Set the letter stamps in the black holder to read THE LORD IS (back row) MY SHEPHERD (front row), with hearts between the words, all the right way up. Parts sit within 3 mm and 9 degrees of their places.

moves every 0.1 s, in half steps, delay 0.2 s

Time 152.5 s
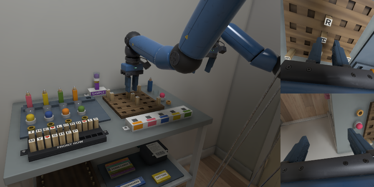C523 R578559477487598512413494451094e640535422 L495583462499600499417499444027e537527393

hold
L499498498500500500500
hold
L500502500
L500508500
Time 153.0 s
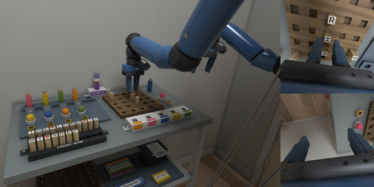C523 R578559477487598512413494451094e640535422 L496585464500600500414500449027e536526395

L500516500
L501526497
L499530498
L500524500
L500514500500500500473
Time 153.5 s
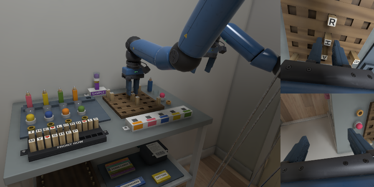C523 R578559477487598512413494451094e640535422 L496589464500600500414500449027e536526395

L500506500
L500502500
hold
hold
hold
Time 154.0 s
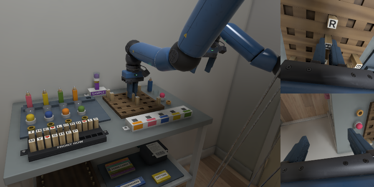C523 R578559477487598512413494451094e640535422 L496592464500600500414500449015e536525395

L502498499
L502488499
L500474500500502500500
L497452495500508500500
L493436481500514500500
L478442448500530500500
L463460413500546500500
